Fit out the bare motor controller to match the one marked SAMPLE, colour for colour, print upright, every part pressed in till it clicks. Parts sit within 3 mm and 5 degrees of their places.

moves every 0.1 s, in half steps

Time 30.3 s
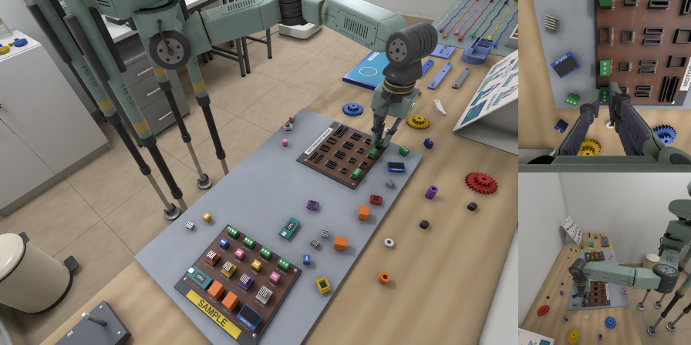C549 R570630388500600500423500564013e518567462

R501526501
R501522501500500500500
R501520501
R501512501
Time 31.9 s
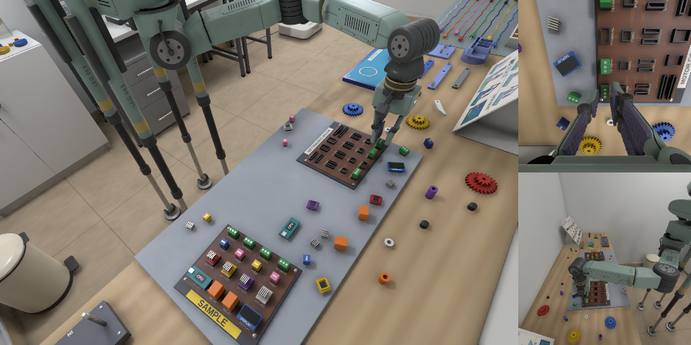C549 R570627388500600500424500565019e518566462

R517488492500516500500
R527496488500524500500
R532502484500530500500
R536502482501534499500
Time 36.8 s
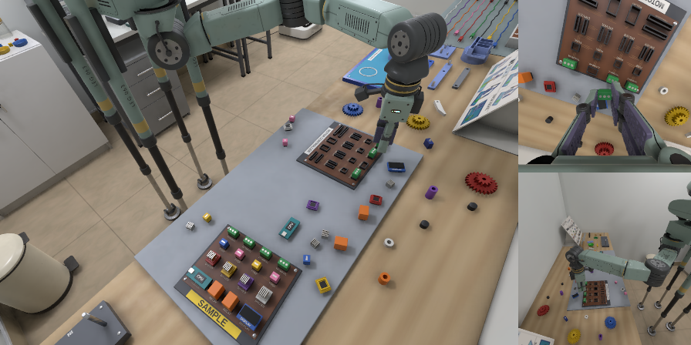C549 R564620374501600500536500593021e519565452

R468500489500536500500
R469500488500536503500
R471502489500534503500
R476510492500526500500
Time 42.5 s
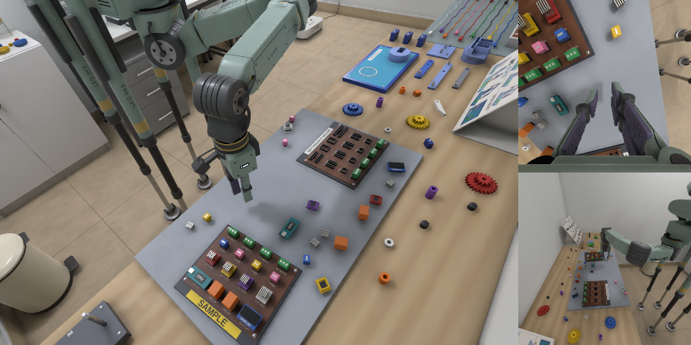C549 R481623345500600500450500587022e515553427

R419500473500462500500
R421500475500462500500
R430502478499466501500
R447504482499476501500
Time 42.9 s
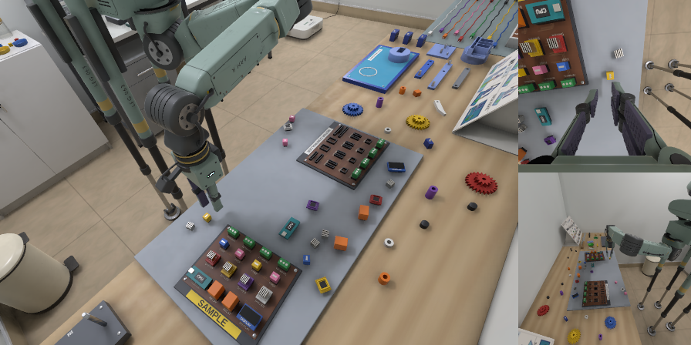C549 R461623339501600500426501567022e510550414

R466506488500484503500
R486508494
R496506498500498500500
hold
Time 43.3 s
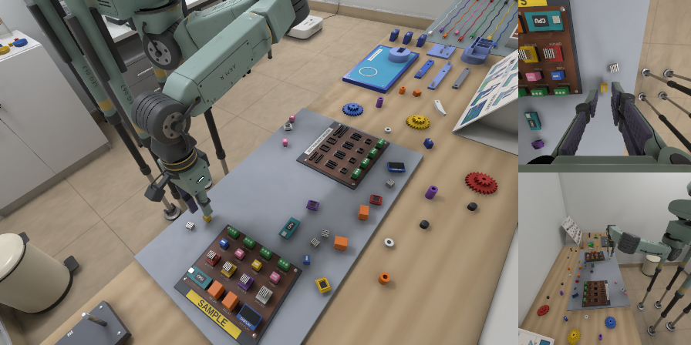C549 R457624337500600500421500562022e508550410

hold
hold
hold
hold
R501508499
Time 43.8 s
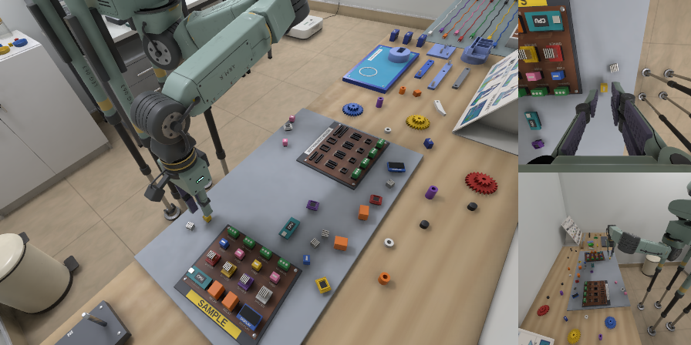C549 R457624337500600500421500562022e508550410

R501518499
R501524499
R500524500
R501522501
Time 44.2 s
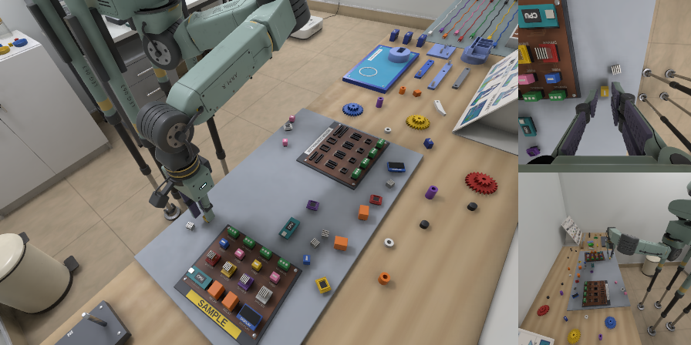C549 R457629337500600500421500562022e508552409

R500522500
R500516500
R500510500
R500504500
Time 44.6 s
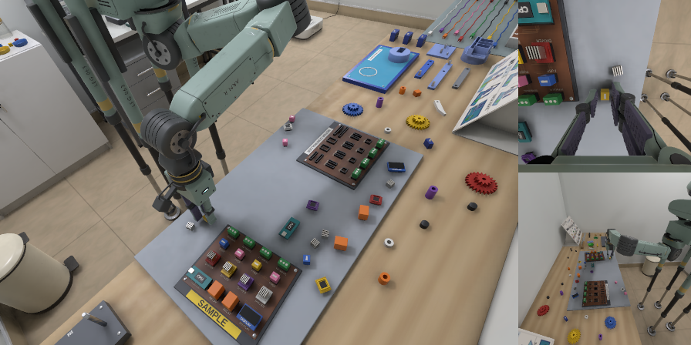C549 R457632337500600500421500562022e509553409

R500502500
R500502500500500500484
hold
hold
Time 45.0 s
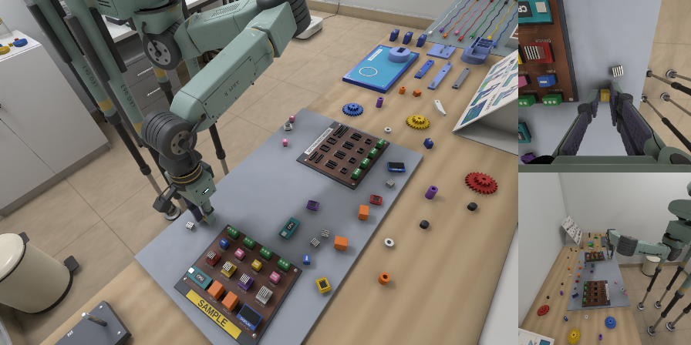C549 R457633337500600500421500562018e509554409

hold
hold
hold
hold
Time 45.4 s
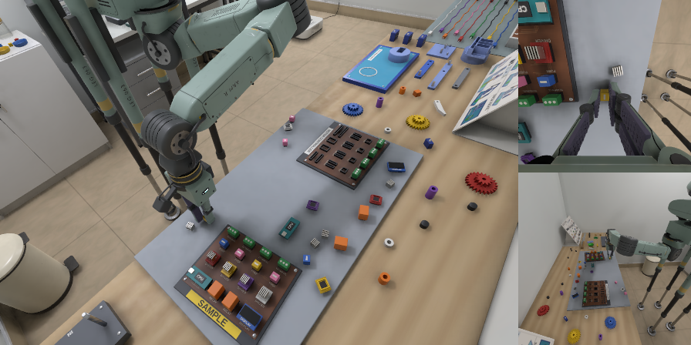C549 R457633337500600500421500562013e509554409

hold
hold
hold
R500488500
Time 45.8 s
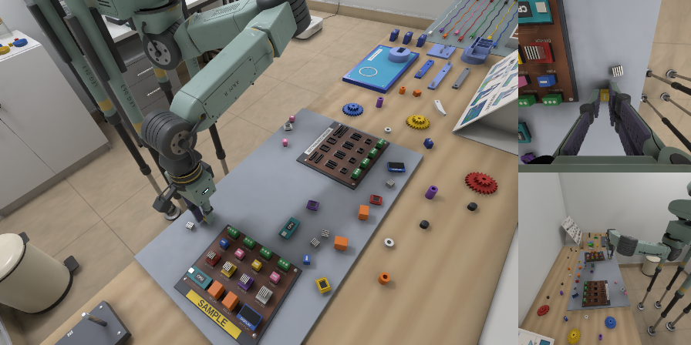C549 R457633337500600500421500562013e509554409

R500476500
R500464500
R501456501
R514458506
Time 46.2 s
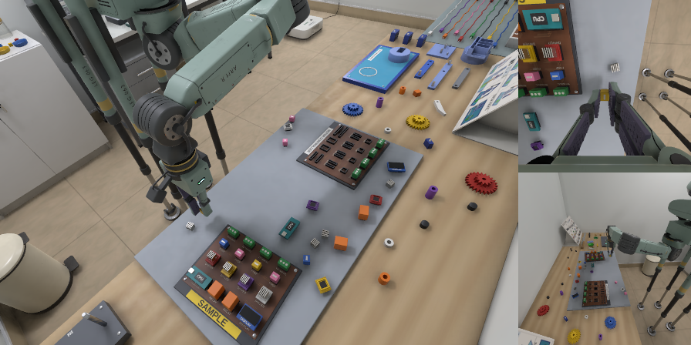C549 R458624338500600500421500562013e508550410

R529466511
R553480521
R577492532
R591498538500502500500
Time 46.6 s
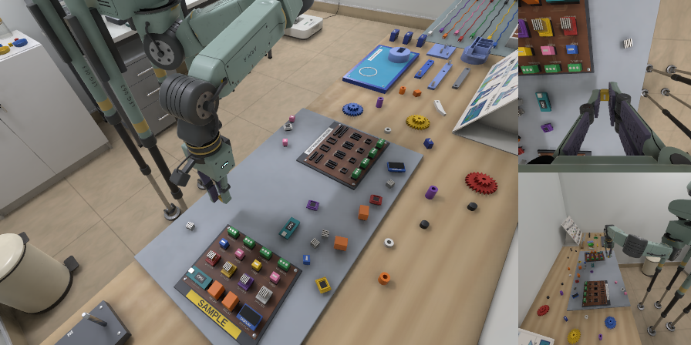C549 R469620342500600500421500562013e512549421

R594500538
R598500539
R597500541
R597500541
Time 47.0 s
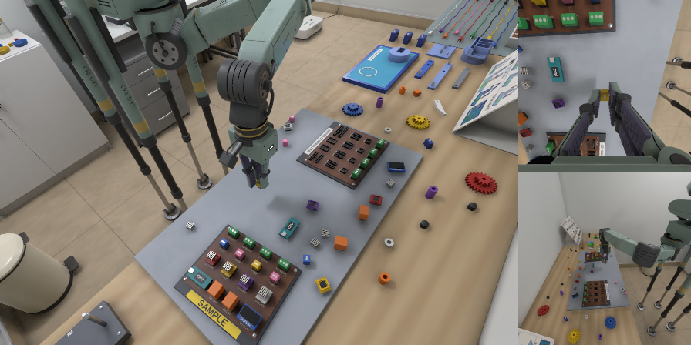C549 R493620352500600500422500562014e515551437

R597502541501502499500
R595502539
R597500541
R597500541
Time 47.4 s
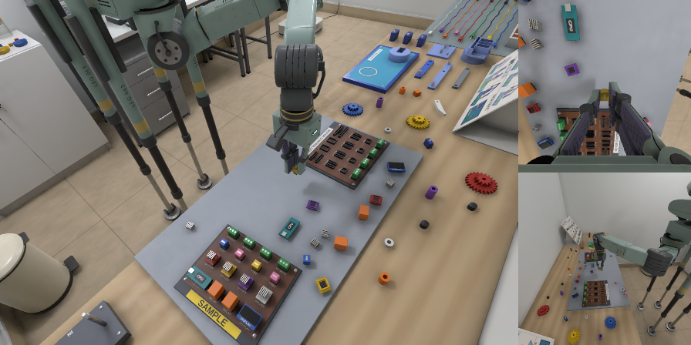C549 R514620361500600500422500563013e516553450

R595500539500502500500
R598500539
R598500539
R592502539
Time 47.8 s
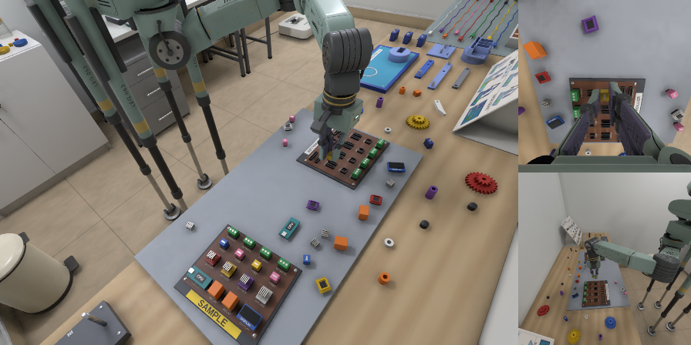C549 R535620370499600500423499564013e517556457

R588504538
R573510530
R549516520
R525518509500502497500
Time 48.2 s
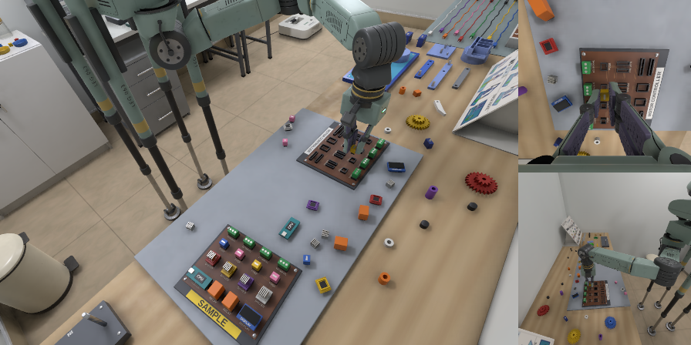C549 R549623376499600500423500564013e517559460

R507514502
R500508500
hold
hold
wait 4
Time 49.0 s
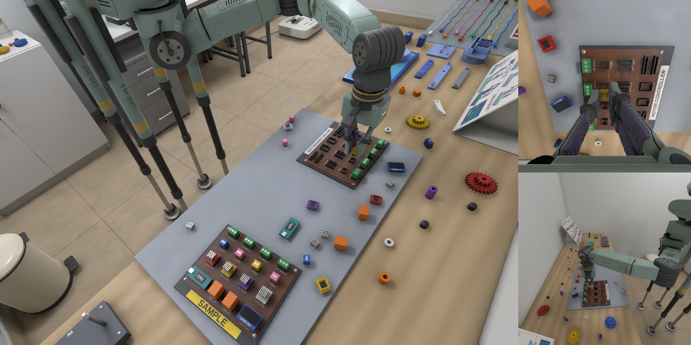C549 R550624376500600500424500564013e517560460

R500508500
R497518500
R497520500
R500516500
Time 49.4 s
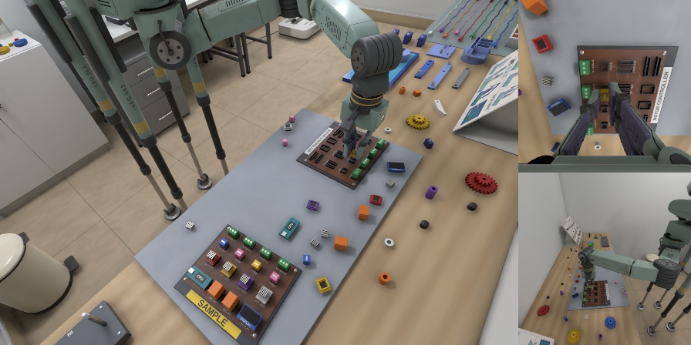C549 R549627376500600500424500564013e517562460

R501514501
R500514500
R500516500
R500520500
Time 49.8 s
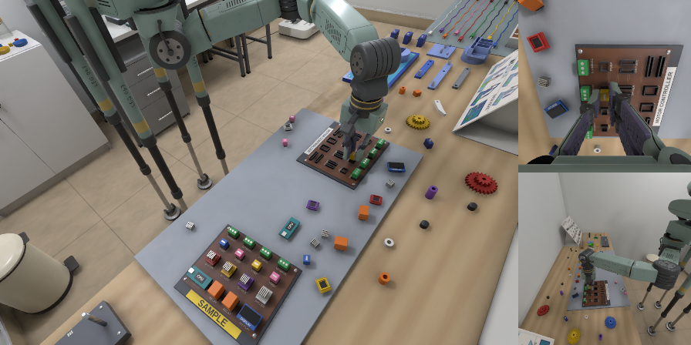C549 R549629376500600500424500564013e518563460

R500524500
R500528500
hold
hold
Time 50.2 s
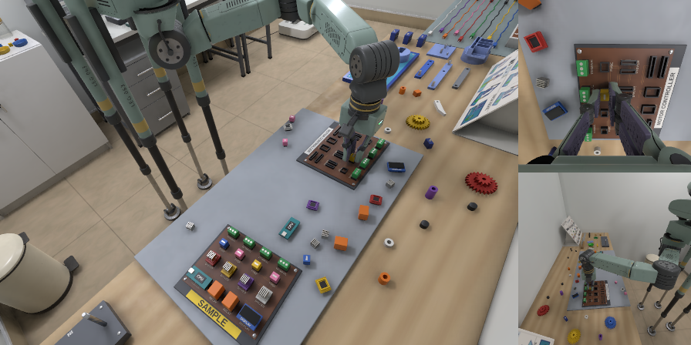C549 R549631376501600500424501564013e518563460

R500510500
R500502500
R499500499
hold
hold
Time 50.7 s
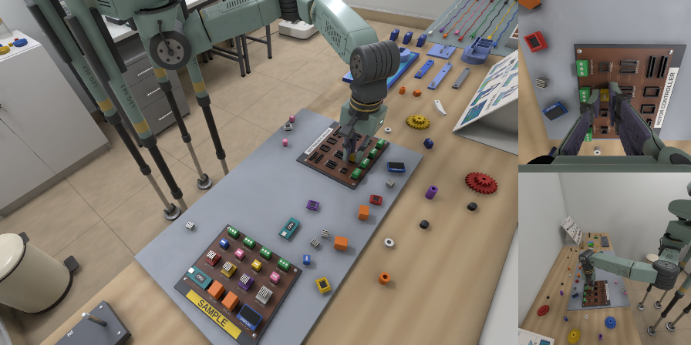C549 R549631376500600500423500564013e518563460

R500500500500500500510
R500500500500500500506
hold
hold
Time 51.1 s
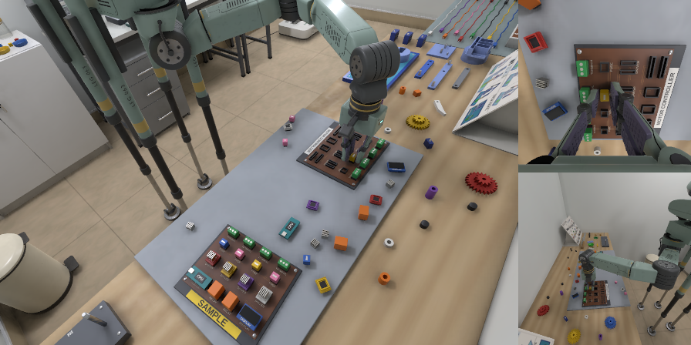C549 R549631376500600500424500564019e518563460

R500494500
R500484500
R493472510500498500508
R482466525500496500500
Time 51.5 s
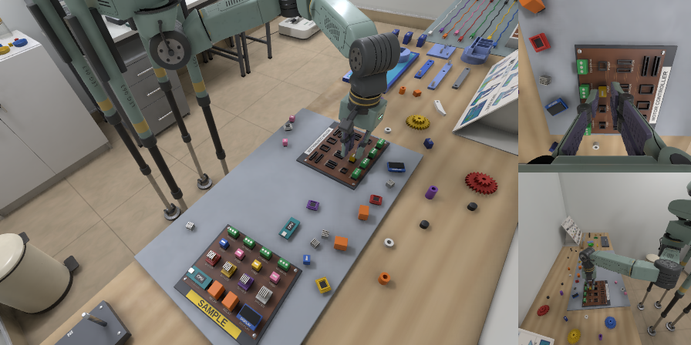C549 R549627377500600500423500564019e517561461

R466468546500492500500
R449480568499490501500
R439494583500488503500
R434498590501486501500
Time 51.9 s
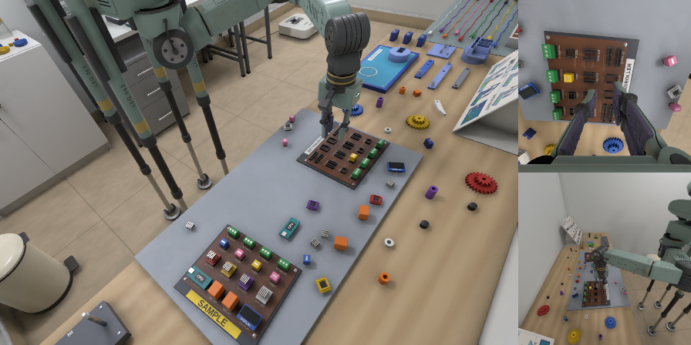C549 R537623393500600500418501557027e512557477

R433500592501486501500
R434500590501486501500e448498591
R434500590501486501500e441500589
R434502590500488503500e433496586
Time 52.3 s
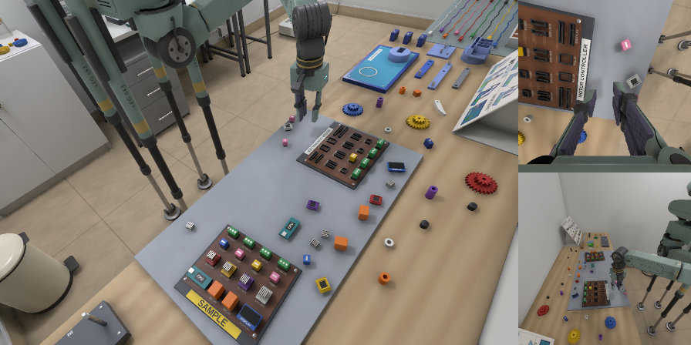C549 R524623410501600500413501549027e499555497

R441506578500490503500e436498572
R453516561501490501500
R472522538
R488520517501498501500
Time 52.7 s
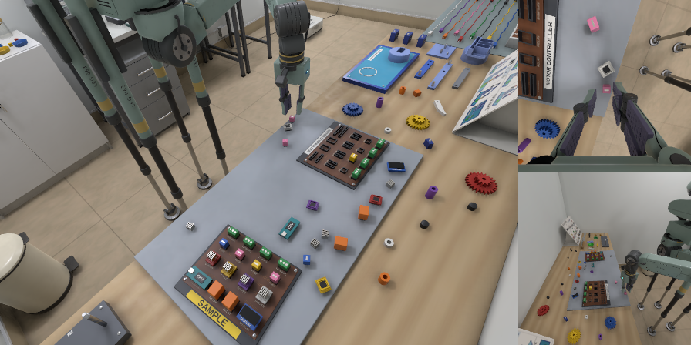C549 R513626424501600500410501544027e488555510

R496514507
R499506501
hold
hold
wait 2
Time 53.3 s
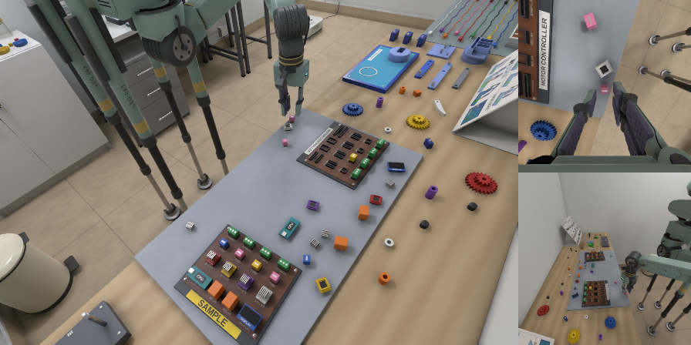C549 R513627424500600500410500543027e488556510

R500510500500502500500
R500522500
R500524497500502500500
R499520499
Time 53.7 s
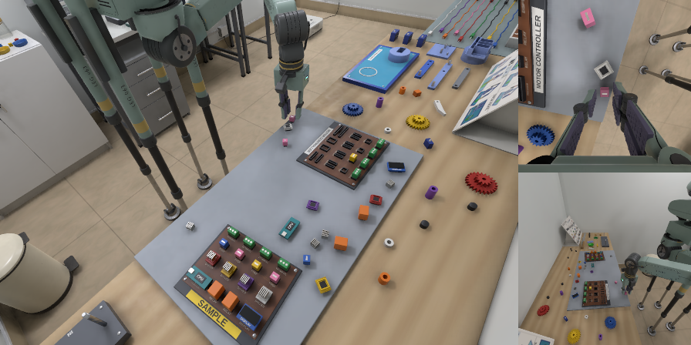C549 R513631424500600500411500545027e489558510

R500514500
R501508501
hold
R500500500
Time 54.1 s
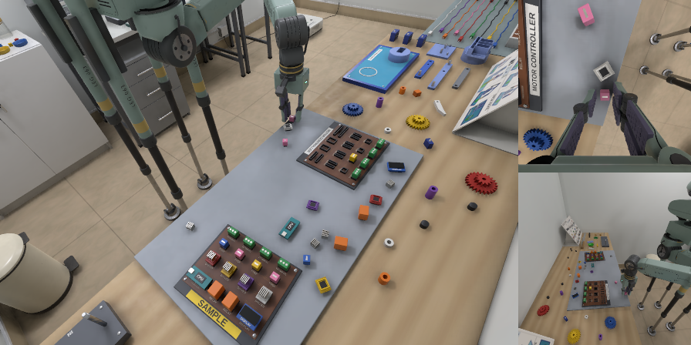C549 R513633424500600500411500545027e489559510

R500500500500500500480
hold
hold
hold
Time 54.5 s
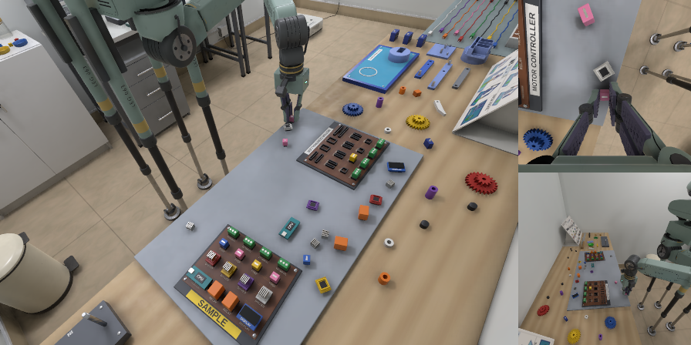C549 R513633424500600500411500545015e489559510

hold
hold
hold
hold
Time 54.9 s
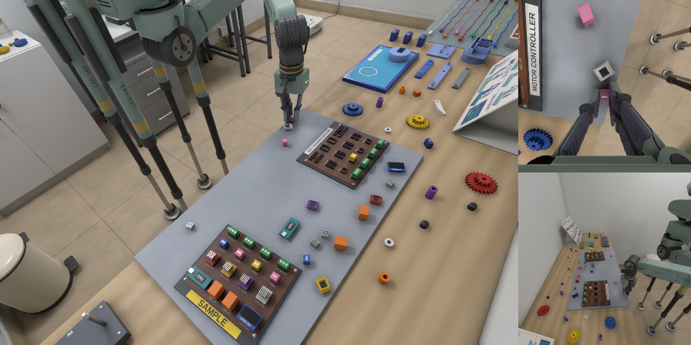C549 R513633424500600500411500545014e489559510

hold
hold
R500488500
R501476499
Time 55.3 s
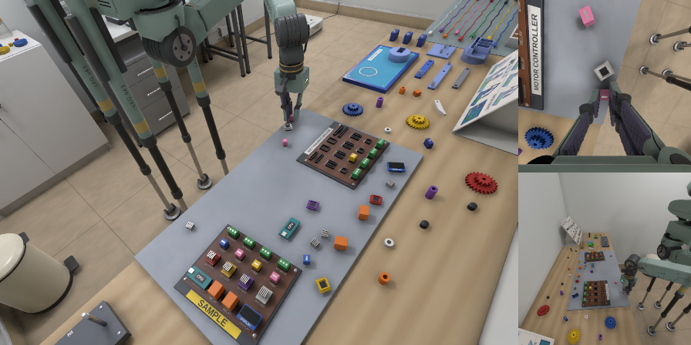C549 R513631424500600500411500545014e489558510

R506464494500494500500
R512458489500488500500
R523458478500480500500
R532464470500472500500
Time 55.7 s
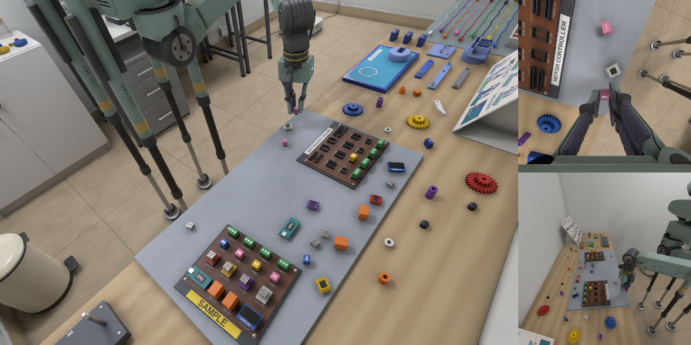C549 R517622421500600500406500534014e490554508

R538478464500466503500
R540494464500466500500
R540500464499464499500
R541500461499464499500
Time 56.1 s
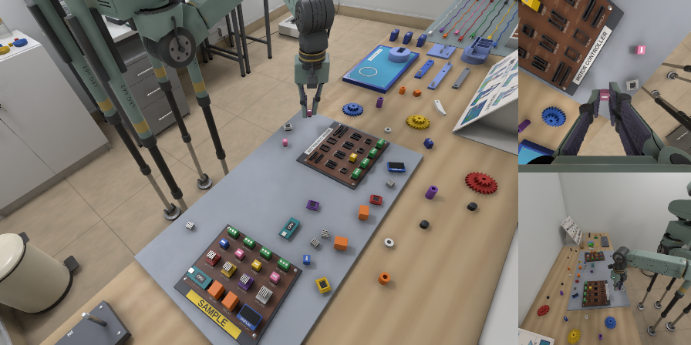C549 R526620413499600500400499507014e497551499

R539500463500464500500
R541500461501464499500
R540500464500466497500
R540500464499464499500
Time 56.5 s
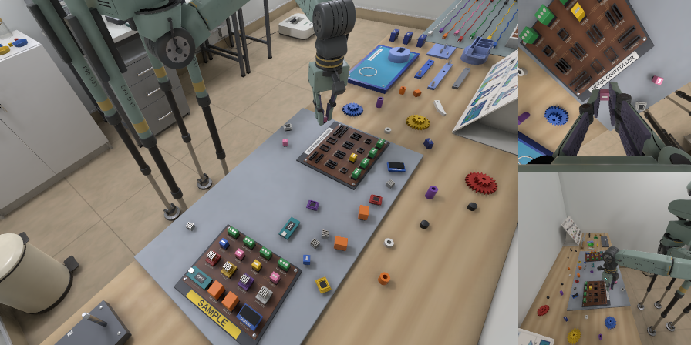C549 R535620404500600500402500480014e503549489

R540500464499464499500
R539500463500464500500
R539500463500464500500
R539500463500466497500
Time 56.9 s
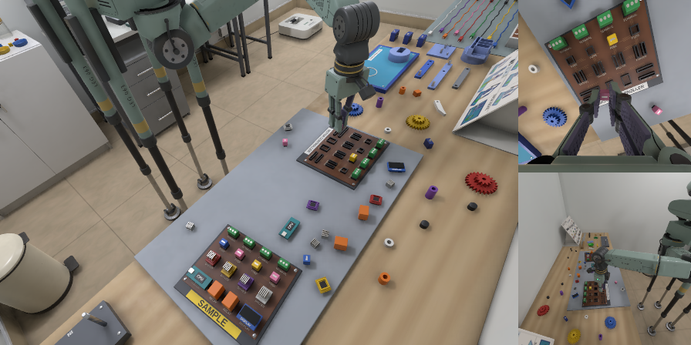C549 R544620396499600500411499453014e508549479

R539500463500466497500
R540500464500464500500
R539500466500464500500
R538502467499466499500
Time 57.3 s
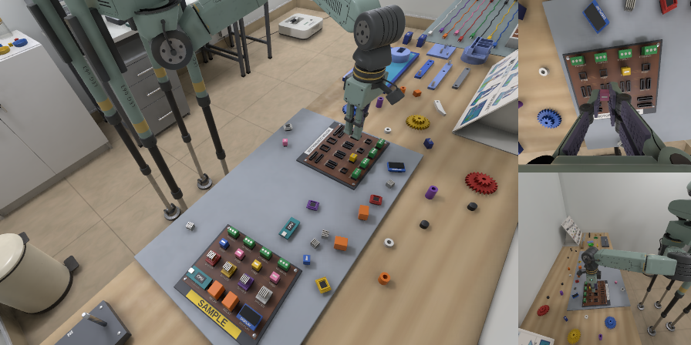C549 R552620389499600500425499433014e512550469

R529510472500476497500
R520516481501482499500
R510516490499490499500
R503512497
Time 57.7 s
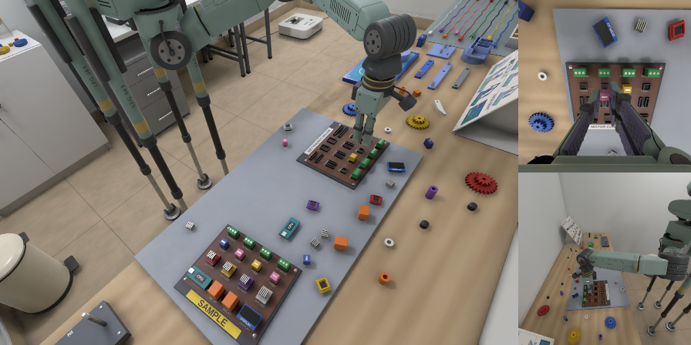C549 R557623385500600500436500423014e514551463

R501508501
hold
hold
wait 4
R497510500
